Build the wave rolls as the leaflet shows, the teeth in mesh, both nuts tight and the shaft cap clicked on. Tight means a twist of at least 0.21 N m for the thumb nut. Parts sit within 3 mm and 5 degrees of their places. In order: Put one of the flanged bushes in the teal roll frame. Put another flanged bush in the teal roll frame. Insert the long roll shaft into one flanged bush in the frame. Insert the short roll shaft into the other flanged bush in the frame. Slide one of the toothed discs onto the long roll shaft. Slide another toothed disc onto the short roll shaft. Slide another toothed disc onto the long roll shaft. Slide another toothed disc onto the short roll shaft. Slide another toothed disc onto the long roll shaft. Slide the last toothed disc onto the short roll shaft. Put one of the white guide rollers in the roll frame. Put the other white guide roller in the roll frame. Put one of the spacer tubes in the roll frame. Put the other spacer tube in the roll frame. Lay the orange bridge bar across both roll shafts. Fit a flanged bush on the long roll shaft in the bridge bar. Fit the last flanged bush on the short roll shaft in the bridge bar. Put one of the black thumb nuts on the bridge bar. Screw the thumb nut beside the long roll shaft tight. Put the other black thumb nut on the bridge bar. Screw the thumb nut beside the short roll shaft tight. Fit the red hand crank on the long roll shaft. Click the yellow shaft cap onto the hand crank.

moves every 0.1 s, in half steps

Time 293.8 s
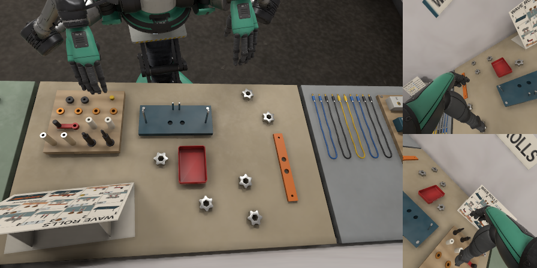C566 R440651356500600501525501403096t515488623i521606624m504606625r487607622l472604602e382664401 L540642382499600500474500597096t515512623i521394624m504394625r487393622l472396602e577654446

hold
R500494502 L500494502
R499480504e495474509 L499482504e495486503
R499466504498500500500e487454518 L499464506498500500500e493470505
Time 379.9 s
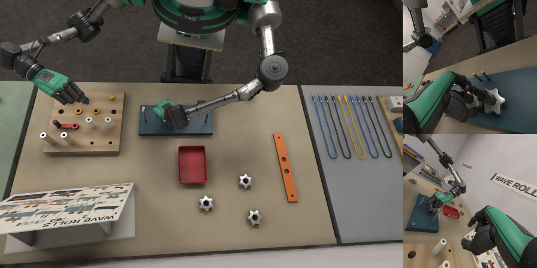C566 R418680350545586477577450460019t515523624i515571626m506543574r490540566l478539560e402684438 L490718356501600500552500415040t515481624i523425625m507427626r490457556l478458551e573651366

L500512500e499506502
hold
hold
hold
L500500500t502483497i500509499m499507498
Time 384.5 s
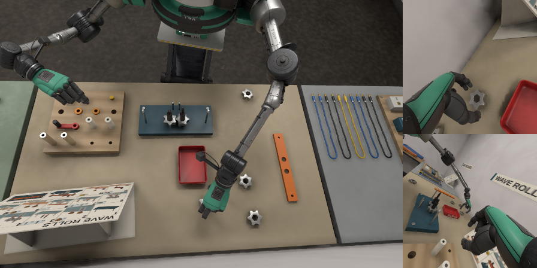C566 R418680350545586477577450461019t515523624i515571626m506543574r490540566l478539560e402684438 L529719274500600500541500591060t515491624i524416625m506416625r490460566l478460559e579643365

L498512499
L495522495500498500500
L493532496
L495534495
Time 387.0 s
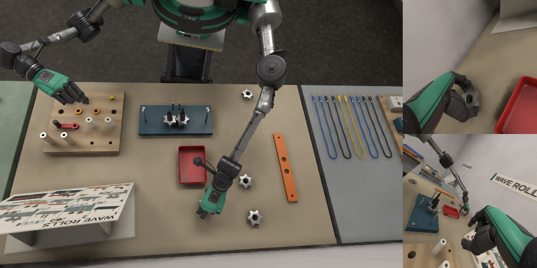C566 R418680350545586477577450461019t515523624i515571626m506543574r490540566l478539560e402684438 L528729273500600500540500592038t515480624i524424625m507429624r490460561l479460555e573650366

L500488502r500499497l500500498
L501470504r500499497l500499498
L498446511500498500500t502484497m500505499l500499498
L493426522t502482496i498511498r500499498l500499498e539436499
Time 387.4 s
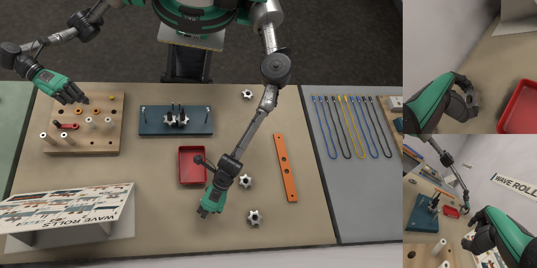C566 R418680350545586477577450460019t515523624i515571626m506543574r490540566l478539560e402684438 L528724274500600500539500592038t515480624i524425625m506429625r490459558l478459553e576646365

L487418540500496500500t502480496i498512498m500507498
L484416560500494500500t502479495i498513498r500499499
L479424575500492500500r499499499
L477428582500490500500
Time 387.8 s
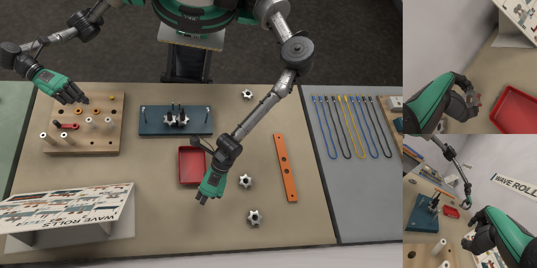C566 R418680350545586477577450461019t515523624i515571626m506543574r490540566l478539560e402684438 L525708285500600499536501593038t515480624i524424626m506429625r490458556l478458551e587630367

L474438589502490500500e536438520
L471444593502490500500
L470450598502490500500
L471456600501488498500
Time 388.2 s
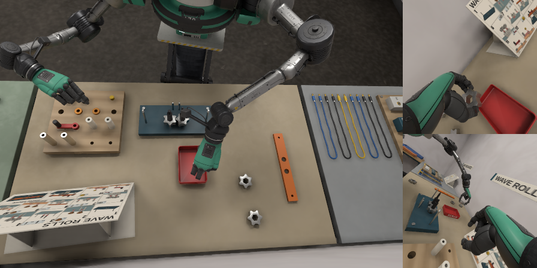C566 R418680350545586477577450461019t515523624i515571626m506543574r490540566l478539560e402684438 L519696304499600499529501596038t515479624i524424626m506429625r489458556l478458551e594620372

L471462600501488498500e507466513
L469466600502488500500e500466510
L467470603502488500500e496470507
L467472603502490500500e486474503
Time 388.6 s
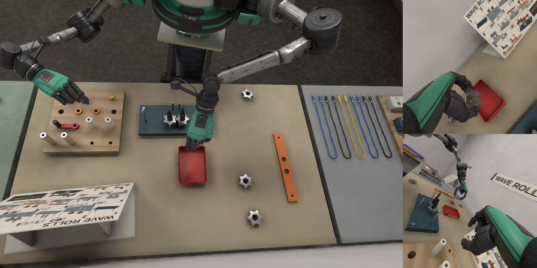C566 R418680350545586477577450461019t515523624i515571626m506543574r490540566l478539560e402684438 L512689324500600499520501598038t515479624i524424626m506429625r489458556l478458551e595613374

L467476603502490500500e482476500
L468482605502488500500e468478495
L470490598502488500500e463480493
L474498587501490498500e458484490
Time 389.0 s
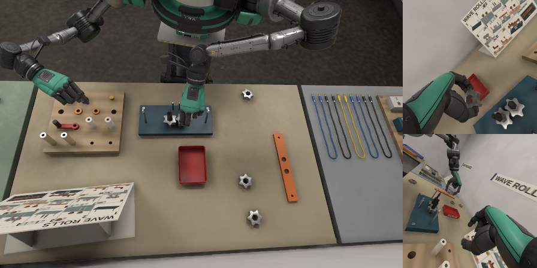C566 R418680350545586477577450461019t515523624i515571626m506543574r490540566l478539560e402684438 L506686345499600499512501599038t515479624i524424626m506429625r489458556l478458551e590609374

L479506567501494498500e462496489
L487516546502496500500e469500491
L492514525e482502494
L497506511
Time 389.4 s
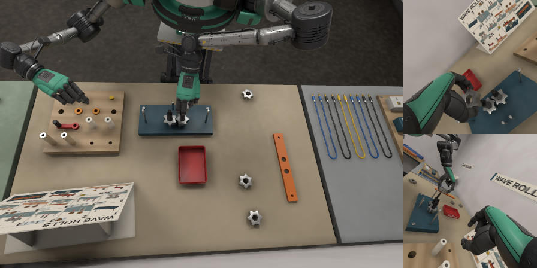C566 R418680350545586477577450461019t515523624i515571626m506543574r490540566l478539560e402684438 L503688356500600500508500600038t515479624i524424626m506429625r489458556l478458551e584608372

hold
hold
L500498500
hold
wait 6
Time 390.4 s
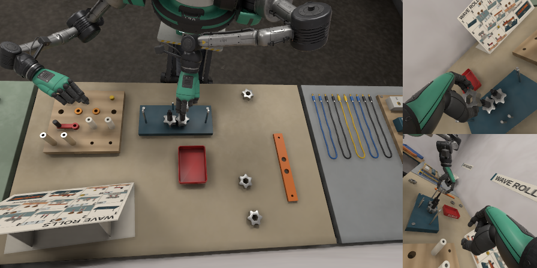C566 R418680350545586477577450461019t515523624i515571626m506543574r490540566l478539560e402684438 L502689356500600500508500600038t515479624i524424626m506429625r489458556l478458551e584608371

L498506499497500495500
L496516499496502491500
L496532499
L498542500
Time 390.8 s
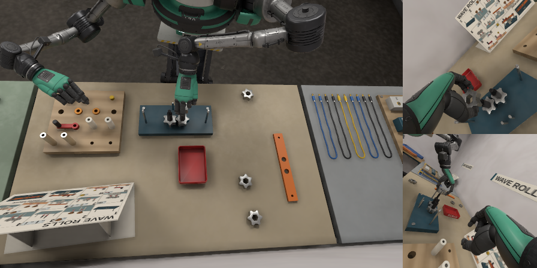C566 R418680350545586477577450461019t515523624i515571626m506543574r490540566l478539560e402684438 L502692356504600498509501600038t515479624i524424626m506429625r489458556l478458551e580610370

L500546500
L500540500
L500530502e490510494
L500518502
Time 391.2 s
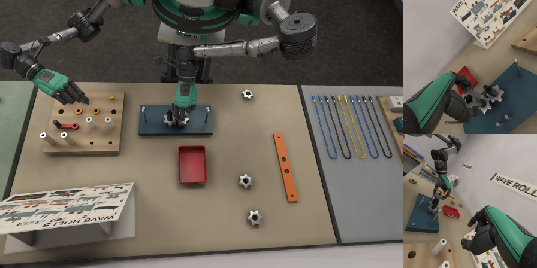C566 R418680350545586477577450460019t515523624i515571626m506543574r490540566l478539560e402684438 L502701356504600499509501600038t515479624i524424626m506429625r489458556l478458551e577614368

L500510500498500500500
L500510500
L500514502
L500520502
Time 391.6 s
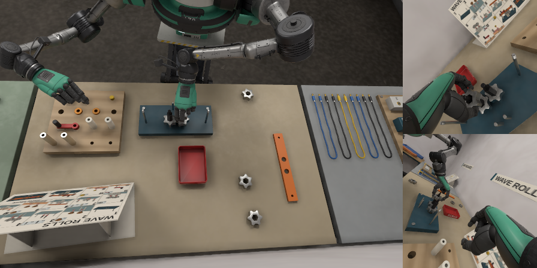C566 R418680350545586477577450461019t515523624i515571626m506543574r490540566l478539560e402684438 L502704356504600498509502600038t515479624i524424626m506429625r489458556l478458551e576616367

L500532500
L500542500
L500538500500502500500
L500526502
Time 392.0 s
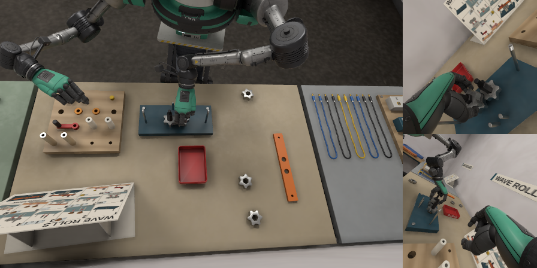C566 R418680350545586477577450461019t515523624i515571626m506543574r490540566l478539560e402684438 L502712356504600498510502600038t515479624i524424626m506429625r489458556l478458551e574621366

L500512502e494502499
hold
hold
hold
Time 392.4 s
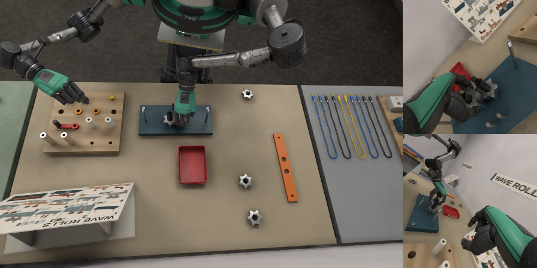C566 R418680350545586477577450461019t515523624i515571626m506543574r490540566l478539560e402684438 L502714356504600498510502599038t515479624i524424626m506429625r489458556l478458551e573621366

L500500500t501490498i499507499m500503499
Lt500501500i500501500m500501500
L500500500i500499500m500499500
Lt500501500i500498500m500498500
Lt500501500i500498500m500497500
Lt500502500i500497500m500497500
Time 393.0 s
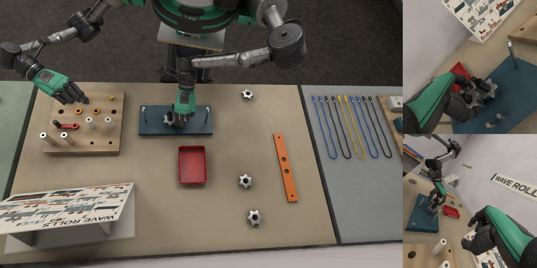C566 R418680350545586477577450461019t515523624i515571626m506543574r490540566l478539560e402684438 L502714356504600498510502599043t515482624i524422626m506427625r489458556l478458551e573621366

Lt500505500i500496500m500493500r500500503l500501501
Li500498500r500501504l501503503
Lt500503500m500495500r501503504l501502505
L500496500t500502500i500499499m500497500r500501505l501501503
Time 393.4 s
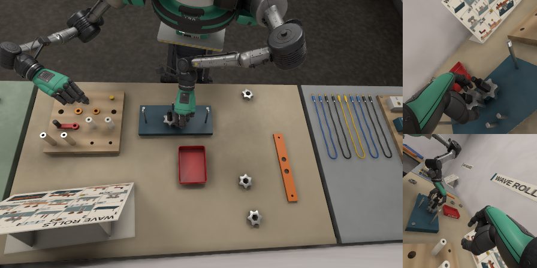C566 R418680350545586477577450461019t515523624i515571626m506543574r490540566l478539560e402684438 L502714356504600498510502599052t515487624i524419626m506421625r490459560l479461554e573621366

L502478500t500504500i500497499m500495500r500500504l500500502
L502456500i500496500r500500504l500500502
L500430500r500500502
L500412500r500500502e523448519
